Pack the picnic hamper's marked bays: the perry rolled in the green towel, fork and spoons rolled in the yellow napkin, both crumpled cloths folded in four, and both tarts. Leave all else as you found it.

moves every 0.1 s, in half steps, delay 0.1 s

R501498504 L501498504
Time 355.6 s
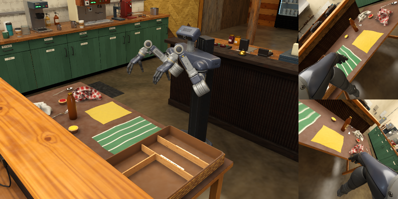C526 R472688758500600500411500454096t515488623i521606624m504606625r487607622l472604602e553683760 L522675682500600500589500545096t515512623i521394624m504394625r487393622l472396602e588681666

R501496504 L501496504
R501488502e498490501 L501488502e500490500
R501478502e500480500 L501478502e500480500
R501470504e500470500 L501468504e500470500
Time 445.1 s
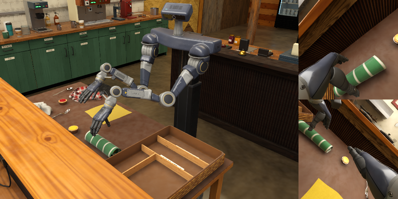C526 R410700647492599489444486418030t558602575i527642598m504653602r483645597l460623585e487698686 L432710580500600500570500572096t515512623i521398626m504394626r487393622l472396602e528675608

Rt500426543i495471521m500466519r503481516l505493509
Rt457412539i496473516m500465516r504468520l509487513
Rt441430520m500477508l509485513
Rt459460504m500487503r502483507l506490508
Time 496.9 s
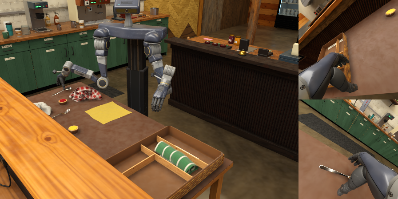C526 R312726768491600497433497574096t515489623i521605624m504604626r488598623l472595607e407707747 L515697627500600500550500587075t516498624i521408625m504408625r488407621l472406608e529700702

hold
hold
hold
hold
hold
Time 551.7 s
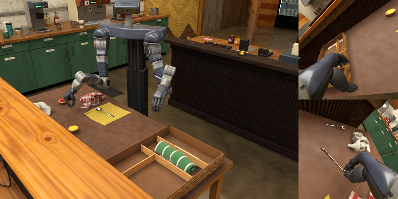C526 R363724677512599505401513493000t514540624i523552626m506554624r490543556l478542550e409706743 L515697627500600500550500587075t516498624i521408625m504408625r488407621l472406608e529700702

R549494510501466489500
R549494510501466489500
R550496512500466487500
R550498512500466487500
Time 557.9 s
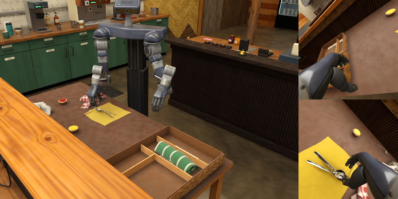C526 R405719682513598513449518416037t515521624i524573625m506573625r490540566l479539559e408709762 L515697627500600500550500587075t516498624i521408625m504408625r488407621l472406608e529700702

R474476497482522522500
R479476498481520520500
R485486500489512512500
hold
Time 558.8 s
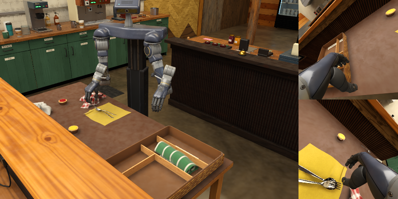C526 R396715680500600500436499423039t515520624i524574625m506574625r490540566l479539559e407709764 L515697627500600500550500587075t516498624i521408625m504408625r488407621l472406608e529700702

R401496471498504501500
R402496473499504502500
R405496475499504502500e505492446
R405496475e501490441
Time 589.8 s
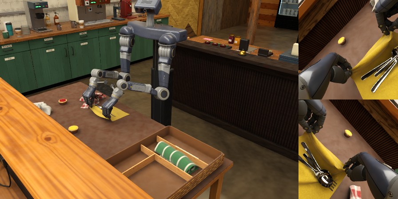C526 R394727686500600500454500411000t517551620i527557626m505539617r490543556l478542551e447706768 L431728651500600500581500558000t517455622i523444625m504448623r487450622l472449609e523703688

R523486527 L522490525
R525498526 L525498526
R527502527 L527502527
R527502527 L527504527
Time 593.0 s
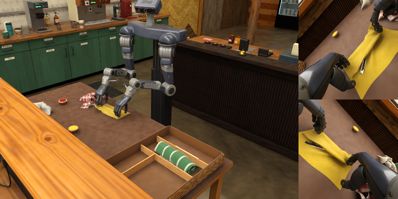C526 R413732706500600500454500411054t515513624i524581625m507584625r490541565l478539560e457708795 L451734671500600500581500558052t515487624i521420625m504420625r487419622l472418609e536708722

R510474514500498500500 L515470508
R509468516500496500500 L516464510501508502500
R510462518500494500500 L517458509501514502500
R510460518500494500500 L517456509498518501500
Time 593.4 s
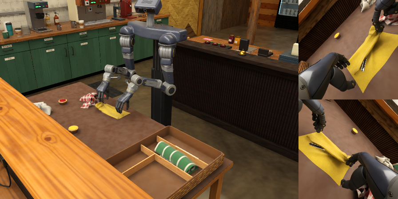C526 R415725709500600500456500410052t515513624i524581625m506581625r490540566l478539560e457708795 L454726673499600500584501555052t515487624i521420625m504420625r487419622l472418609e536708723

R510464518499494502500 L516458510498518501500
R505478511 L510474505500510500500
R504492505
hold
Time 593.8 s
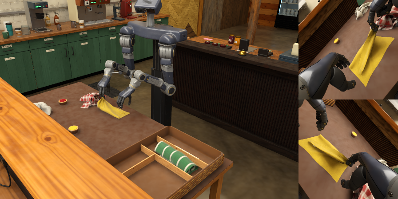C526 R417719712499600499459499409052t515513624i524581625m506581625r490540566l478539560e457708795 L457719674499600499589501546052t515487624i521420625m504420625r487419622l472418609e536708722

L501500502
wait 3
L502498501
hold
hold
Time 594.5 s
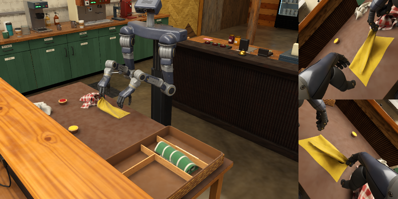C526 R417719712499600499459499409052t515513624i524581625m506581625r490540566l478539560e457708795 L457719674499600499589501546052t515487624i521420625m504420625r487419622l472418609e536708722

L498512507500494500500t500495500i500504500m500504500r500504500l500504500
L493526512501488502500t500494500i500505500m500505500r500505500
L491530513499486502500i500505500r500505500l500504500
L493530511499484502500t500496500i500504500m500504500r500504500l500504500
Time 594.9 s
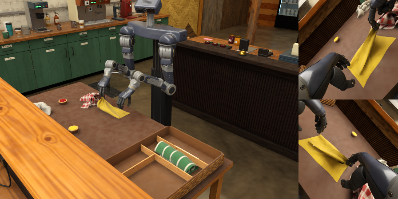C526 R417719712499600499459499409052t515513624i524581625m506581625r490540566l478539560e457708795 L456723676499600500586501552044t515483624i521424625m504424625r487423622l472421609e537708724

L493530512498484501500t501491499i500504500m500502500
L493530512498486501500t500499500i500502500m500502500
L494528508t500493499i500505500m500503500
L497526505t499503500i500499500m500501500e500496521
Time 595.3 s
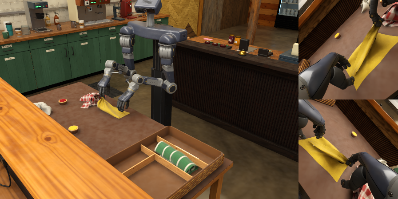C526 R417719712499600499459499409052t515513624i524581625m506581625r490540566l478539560e457708795 L454730678498600498580502561035t516477624i521428625m504427625r487426622l472425609e539707730

L499526502i500499500
L501526502t500504501
L501520504m500499500
L501512502
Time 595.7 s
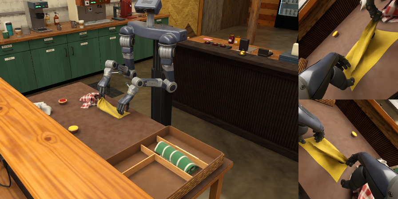C526 R417719712499600499459499409052t515513624i524581625m506581625r490540566l478539560e457708795 L454736679498600498580502561037t515479624i521427625m504427625r487426622l472425609e539706734

L502506499500498500500
L502502501
hold
hold
Lt500496500i500504500m500504500r500505500l500504500
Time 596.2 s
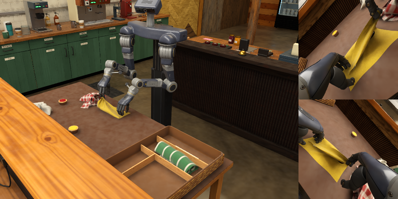C526 R417719712499600499459499409052t515513624i524581625m506581625r490540566l478539560e457708795 L454737678498600498579502561037t515479624i521427625m504427625r487426622l472425609e539706734

L500500500t500495500l500505500
Lt500495500i500504500m500504500r500506500l500505500
Lt500496500i500505500m500504500r500506500l500505500
Lt500496500m500504500r500506500l501505500
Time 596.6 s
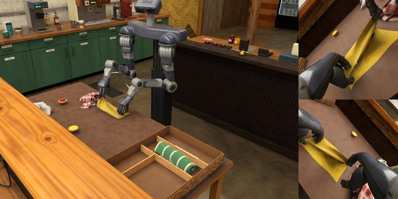C526 R417719712499600499459499409052t515513624i524581625m506581625r490540566l478539560e457708795 L453737678498600498579502561028t515475624i521432625m504431625r487432622l472430609e539706734

Lt500496500i500505500m500504500r500506500l501506500
Lt500496500i500505500m500504500r500506500l500506500
Lt500496500i500505500m500504500r500506500l500505500
Lt500496500i500505500m500504500r500506500l500505500
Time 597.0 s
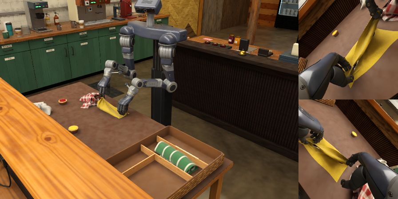C526 R417719712499600499459499409052t515513624i524581625m506581625r490540566l478539560e457708795 L453737678498600498579502561018t515470624i521437626m504436625r487440622l472437609e539706734

Lt500495500i500505500m500505500r500506500l500506500
Lt500495500i500506500m500505500r500506500l500506500
Lt500495500i500506500m500505500r500506500l500506500
Lt500495500i500507500m500505500r500506499l500506500
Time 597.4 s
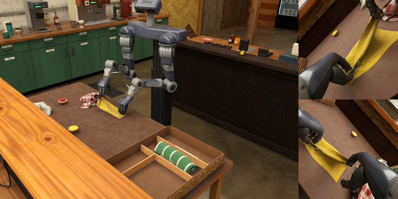C526 R417719712499600499459499409052t515513624i524581625m506580625r490540566l478539560e457708795 L453736678498600498579503561007t515465625i521443626m504442625r487448622l472444609e539706734

Lt500495500i500507499m500505500l500506500
Lt500495500i500508498m500505500
Lt500493500m500505500r500501500
Lt500492499m500505500
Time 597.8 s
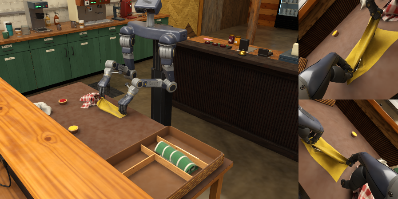C526 R417719712499600499459499409052t515513624i524581625m506580625r490540566l478539560e457708795 L453736678498600498579503561000t515462626i522448626m504448626r487453621l472451610e539706734

Lt500496499i499504499
Lt502479492i498512495m500506497
Lt504463482i497520491m501510494
Lt506453472i496526486m501513492
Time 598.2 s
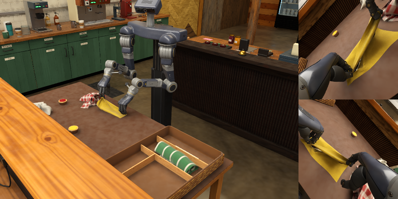C526 R417719712499600499459499409052t515513624i524581625m506580625r490540566l478539560e457708795 L453736678498600498579503561000t515461626i522449626m504450626r487453621l472451610e539706734

Li496527486m501512493
hold
hold
L500502500
hold
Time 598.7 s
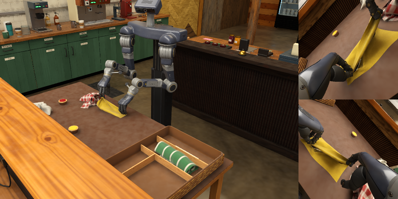C526 R417719712499600499459499409052t515513624i524581625m506580625r490540566l478539560e457708795 L453736678498600498579503561000t516460625i522448626m508449626r487453621l472451610e539706734

hold
hold
L500502500
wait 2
L498502501
hold
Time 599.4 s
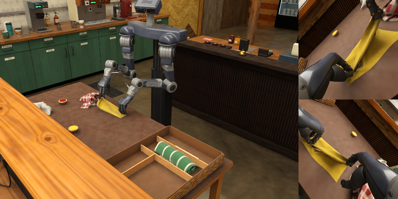C526 R417719712499600499459499409052t515513624i524581625m506580625r490540566l478539560e457708795 L453736678498600498579503561000t516460625i522448626m508449626r487453621l472451610e539706734

hold
hold
L499490498
L496478493
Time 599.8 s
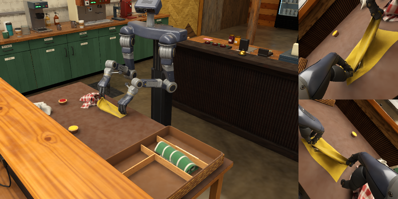C526 R417719712499600499459499409052t515513624i524581625m506580625r490540566l478539560e457708795 L453736678498600498579503561000t516460625i522448626m508449626r487453621l472451610e539706733

L490470488
L492468486
L491468484
L492470486
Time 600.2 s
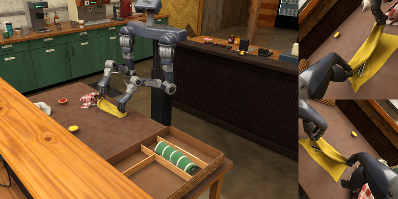C526 R417719712499600499459499409052t515513624i524581625m506580625r490540566l478539560e457708795 L451731675498600498579502561000t516460625i522448626m508449626r487453621l472451610e537708726

L496480493
hold
hold
hold
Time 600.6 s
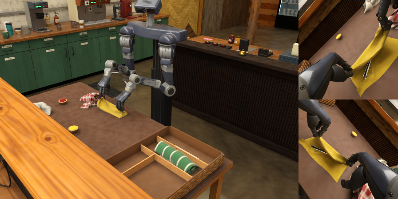C526 R417719712499600499459499409052t515513624i524581625m506580625r490540566l478539560e457708795 L450727673498600498579502561000t516460625i522448626m508449626r487453621l472451610e536708720

R489496491 L492492488
R479492479 L484484476
R475490474 L481480470
R476492476 L481480470
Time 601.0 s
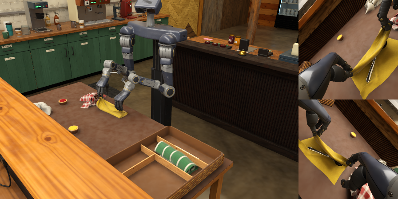C526 R414718709499600499459499409052t515513624i524581625m506580625r490540566l478539560e456708791 L447724670498600498579502561000t516460625i522448626m508449626r487453621l472451610e534708714

R477490478500500500500 L482480474
R477492480 L480482477
R474500477 L480494475
R470510471 L477506472
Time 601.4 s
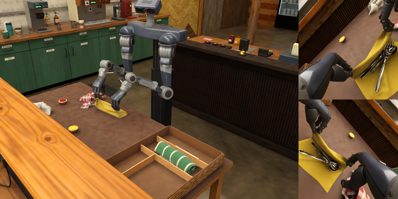C526 R408716704500600499459499409052t515513624i524581625m506580625r490540566l478539560e453708782 L443721663498600498579502561000t516460625i522448626m508449626r487453621l472451610e530707702

R470514469 L475510472
R470514469 L475510472
R470512469 L477510472
R470514471 L477510473
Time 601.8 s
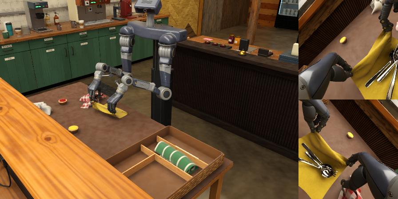C526 R401720696500600499459499409052t515513624i524581625m506580625r490540566l478539560e450708775 L437723657499600499579502561000t516460625i522448626m508449626r487453621l472451610e527705695

R474524477e497494476 L479518479
R479534479 L482526482
R482536481 L484528482
R482536481 L482528482
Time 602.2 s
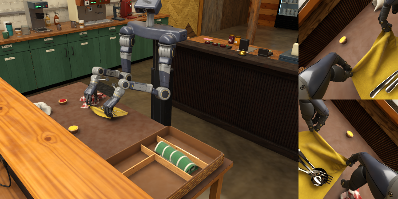C526 R395726691500600500459500409052t515513624i524581625m507580625r490540566l478539560e449706770 L432728652498600499579502561000t516460625i522448626m508449626r487453621l472451610e525704691

R482538481 L483530484
R482536482 L485526484
R489520491 L491514490
L498504499
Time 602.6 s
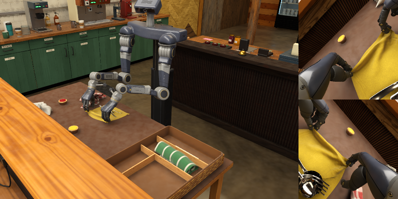C526 R391734686500600500459500409052t515513624i524581625m507580625r490540566l478539560e447706768 L428734648498600499579502561000t516460625i522448626m508449626r487453621l472451610e523703689

hold
hold
hold
hold
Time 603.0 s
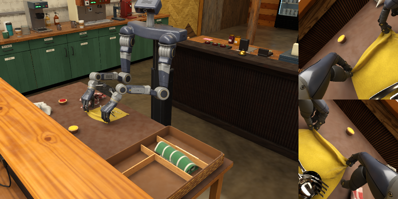C526 R391734686500600499459499409052t515513624i524581625m506580625r490540566l478539560e447706768 L428735648498600498579503561000t516460625i522448626m508449626r487453621l472451610e522702688

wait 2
R501502502 L501502502
R499506502 L500508500501500498500
R499508502 L498510501
R500506500 L498508501501500498500
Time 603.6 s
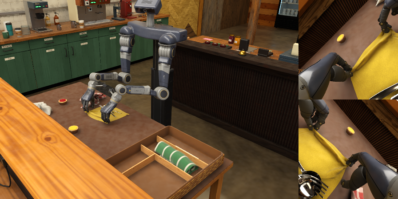C526 R391735686500600499459499409052t515513624i524581625m506580625r490540566l478539560e447706768 L428736648499600499579501561000t516460625i522448626m508449626r487453621l472451610e522702688

R500502500 L500504500
hold
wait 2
Rm497516500
Rm498518501
